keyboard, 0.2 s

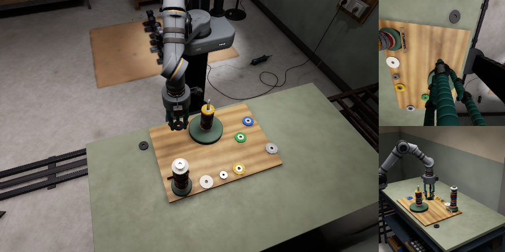R -43 739 506, 0 100 -1, -92 1 39, 44. Base. Camera 914, 0 83 56, 100 0 0

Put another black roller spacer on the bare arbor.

> d29 r32 w16 q2 x6
